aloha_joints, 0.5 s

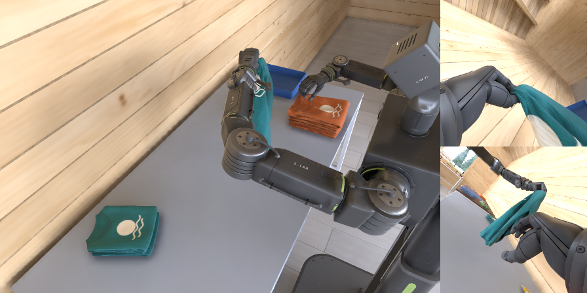R joints -20 67 23 89 145 -75 -86, 412 -400 212, 28 58 -77, 32 70 64, 40, tips 12 13 105, 18 65 105, 3 66 105, -11 66 103, -23 68 92. L joints 103 14 -97 82 51 7 52, 561 -196 441, 25 -78 -57, -17 55 -82, 1, tips 14 -31 105, 17 -45 106, 4 -43 106, -10 -38 102, -23 -40 92. Torso joints 743. Base. Camera 131 719 981, 40 -61 -68, -86 -51 -5
[1.800, 0.244, -1.697, 1.427, 0.894, 0.117, 0.901, 0.01, 0.014, -0.031, 0.105, 0.017, -0.045, 0.106, 0.004, -0.043, 0.106, -0.010, -0.038, 0.102, -0.023, -0.040, 0.092, -0.341, 1.171, 0.401, 1.554, 2.525, -1.314, -1.494, 0.49, 0.012, 0.013, 0.105, 0.018, 0.065, 0.105, 0.003, 0.066, 0.105, -0.011, 0.066, 0.103, -0.023, 0.068, 0.092, 0.743, 0.000, 0.000, 0.000]

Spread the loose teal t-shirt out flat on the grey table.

[1.801, 0.244, -1.697, 1.428, 0.895, 0.117, 0.902, 0.00, 0.018, -0.066, 0.087, 0.016, -0.023, 0.096, 0.004, -0.032, 0.100, -0.010, -0.039, 0.102, -0.023, -0.040, 0.092, -0.342, 1.171, 0.401, 1.554, 2.524, -1.313, -1.493, 0.50, 0.012, 0.013, 0.105, 0.018, 0.065, 0.105, 0.003, 0.066, 0.105, -0.011, 0.065, 0.103, -0.023, 0.068, 0.092, 0.743, 0.000, 0.000, 0.000]
